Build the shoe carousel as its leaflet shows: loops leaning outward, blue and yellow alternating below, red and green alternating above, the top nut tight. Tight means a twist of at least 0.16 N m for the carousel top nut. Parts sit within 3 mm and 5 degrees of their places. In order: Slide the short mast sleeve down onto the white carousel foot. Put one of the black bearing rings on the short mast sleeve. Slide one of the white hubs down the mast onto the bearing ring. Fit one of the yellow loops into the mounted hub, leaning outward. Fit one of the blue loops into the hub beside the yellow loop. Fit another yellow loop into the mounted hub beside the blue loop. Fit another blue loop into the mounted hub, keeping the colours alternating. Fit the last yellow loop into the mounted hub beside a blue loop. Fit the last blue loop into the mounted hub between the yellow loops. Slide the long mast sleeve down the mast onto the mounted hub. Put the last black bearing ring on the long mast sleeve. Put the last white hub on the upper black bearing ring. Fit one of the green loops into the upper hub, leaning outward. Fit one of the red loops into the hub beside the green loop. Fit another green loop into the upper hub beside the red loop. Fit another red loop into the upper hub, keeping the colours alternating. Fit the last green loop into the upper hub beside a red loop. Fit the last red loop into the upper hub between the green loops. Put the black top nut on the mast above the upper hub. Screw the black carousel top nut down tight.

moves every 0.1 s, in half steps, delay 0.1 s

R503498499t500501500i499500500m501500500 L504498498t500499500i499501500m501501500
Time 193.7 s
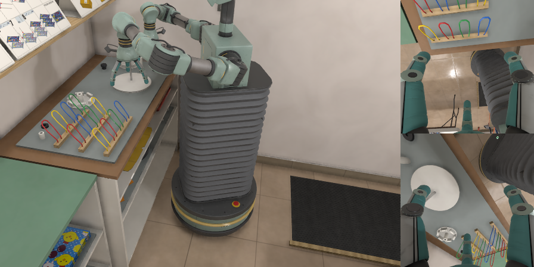C537 R442697681500600500522500403142t500418647i571541647m429541647e458659746 L432678578500600500478500597142t500582647i571459647m429459647e476629524

R511500502502496494500t500509500i492496500m508496500 Lt500491500i492505500m508505500
R522504510507490483500t500512500i490494500m510494500 Lt500488500i490506500m510506500
R542514520512478467500t500511500i491494500m509494500 Lt500489500i490505500m510505500
R561524531516468453500t500508499i491495499m509495499 Lt500492500i490505500m509505500
R579548540517456444500t500506500i491495500m509495500 Lt500494500i490505500m510505500
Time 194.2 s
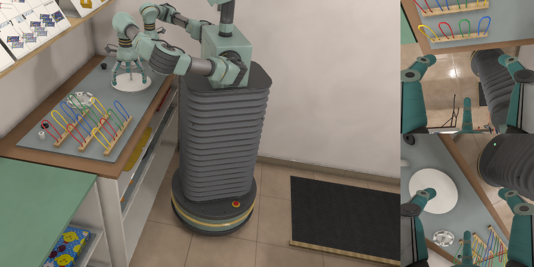C537 R445698683507600502527501404125t500430647i561535647m439535647e458659746 L432678578500600500478500597124t500570647i561465647m439465647e476629524

R592574546517448442500t500505500i491495500m509495500 Lt500495500i491506500m510506500
R598600547513442447500t500506500i490494500m510494500 Lt500495500i491506500m509506500
R599618546508442455500t500507500i490494500m510494500 Lt500493500i490506500m510506500
R596628544505442460500t500508500i490494500m510494500 L503498499t500492500i490506500m510506500
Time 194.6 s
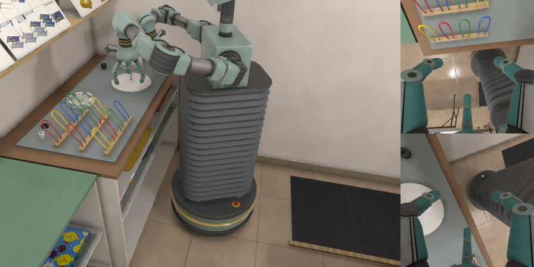C537 R458708689533593516550498413103t500438647i550529647m450529647e459662747 L432678578500600500478500597102t500563647i550471647m451472647e476629524

R595632541501444462500t500508500i490494500m510494500 Lt500491500i490506500m510506500
R594632542498444463500t500508500i490494500m510494500 Lt500492500i490506500m510506500
R596632544495446463500t500508500i490494500m510494500 Lt500492500i489506500m511506500
R597630545494446465500t500509500i489494500m511494500 Lt500492500i489506500m511506500
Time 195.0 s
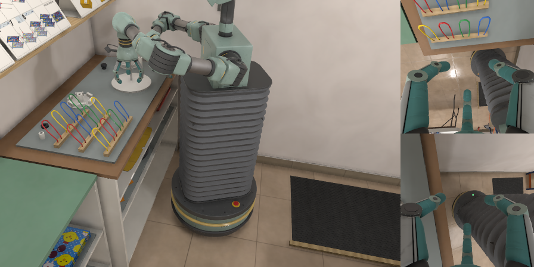C537 R474730697546583531574484435074t500449647i536521647m464521647e461674748 L432678578500600500478500597073t500551647i536479647m464479647e476629524

R598630547493446467500t500512500i489494500m511494500 Lt500489500i489506500m511506500
R598628547492446468500t500512500i489494500m511494500 Lt500488500i489506500m511506500
R599626550490448467500t500512500i489493500m511493500 Lt500487500i489506500m511506500
R600626551490450467500t500512500i495497500m505497500 Lt500487499i495503499m505503499
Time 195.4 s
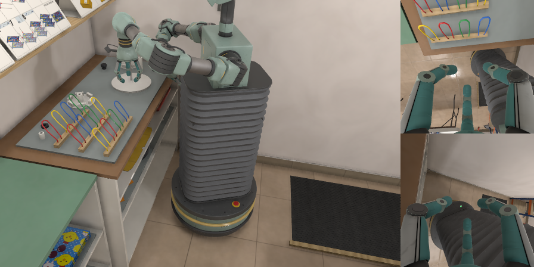C537 R487748704550576541584469455049t500461647i525515647m475515647e462683747 L432678578500600500478500597049t500540647i525486647m475486647e476629524

R599626553489450469500t500513500i495497500m505497500 Lt500487499i495503499m505503499
R599626553488450468500t500513500 Lt500487500
R596628551488450468500t500503498i492496497m508496497 Lt500498499i494504498m506504498
R595632548486452467500t500510495i484491491m516491491 Lt500491496i484509493m516509493
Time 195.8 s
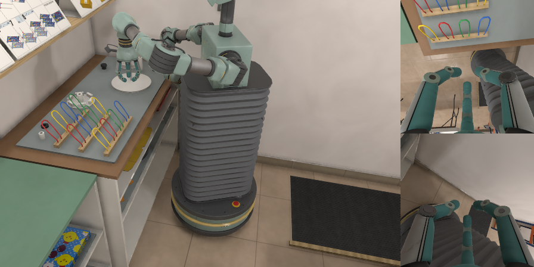C537 R502768712551570551586452480028t500477647i518510647m482510647e464695744 L432678578500600500478500597027t500523646i518490646m482490646e476629524

R591636543484454466500t500502500i501500500m499500500 Lt500496499i497502499m503502499
R588638541483456465500i505503503m495503503 Lt500488496i491505495m509505495
R586640537483458465500 Lt500502502i508495504m492495504
R582644535481460464500 Lt500503503
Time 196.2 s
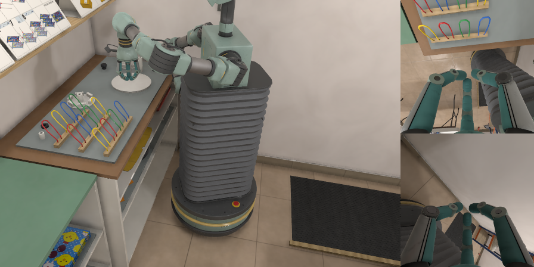C537 R516789720550564558577436505017t500481646i513508645m487508645e468709738 L432678578500600500478500597008t500516644i509495643m491495643e476629524

R580646531479460462500 Lt500505503
R577646529479462462500
R575646528479462462500
R573644527478464464500
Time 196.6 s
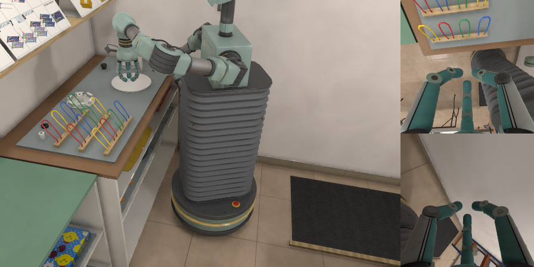C537 R528811725550560563559424527022t500481646i516510647m484510647e475725729 L432678578500600500478500597020t500519646i515491646m485491646e476629524

R569636526480466465500 Li501500500m499500500
R560618522481472471500
R547592516485478476500
R531560511489484483500
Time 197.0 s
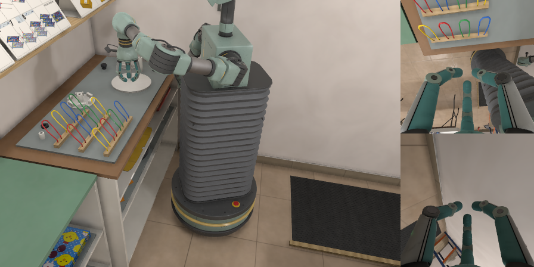C537 R539833729549557566537418544022t500481646i516510647m484510647e487739717 L432678578500600500478500597021t500519646i516491646m484491646e476629524

R517532507
R508514503497496498500
hold
R500500500
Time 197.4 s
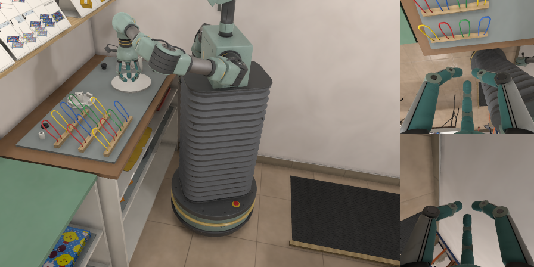C537 R543841730549556566527418550022t500481646i516510647m484510647e493744712 L432678578500600500478500597022t500519646i517491646m483491646e476629524

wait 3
L503496499
L506496499
L506494499
hold
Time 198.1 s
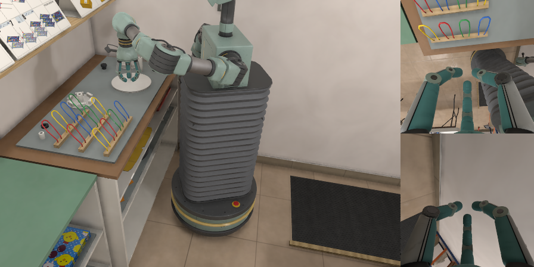C537 R543841730549557566528418550022t500481646i516510647m484510647e493744712 L432678578500600500478500597022t500519646i517491646m483491646e476629524

hold
hold
hold
R502502501 L503504499
R502514501e495518497 L503516499e497520501
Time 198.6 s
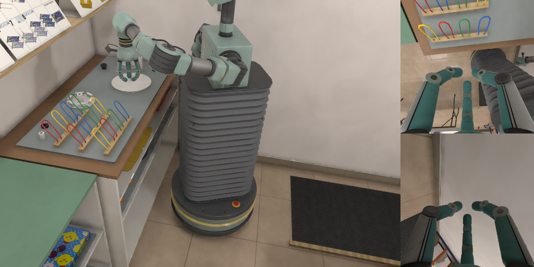C537 R543841731549557566528418550022t500481646i516510647m484510647e493744712 L432678578500600500478500597022t500519646i517491646m483491646e476629524

R503534499e496536495 L503536499e497538501
R501554498e500554493 L501554498e497556501
R501564498e504562491 L501564498e497564501
R500562500e503562495 L503562499e497564501
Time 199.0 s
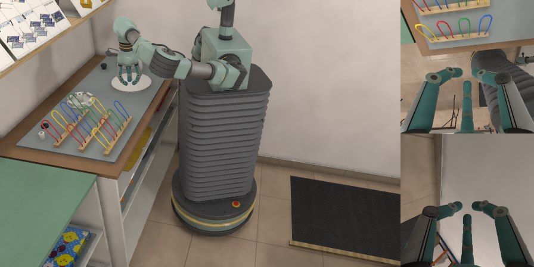C537 R543847730549557566528418550022t500481646i516510647m484510647e493748711 L432684578500600500478500597022t500519646i517491646m483491646e476633524

R500558500e501560498 L503558499e499560502
R500554500e497558501 L503554499e499558502
R502544501e490552508 L503544499e501552503
R502530501e490538508 L503528499e501538503
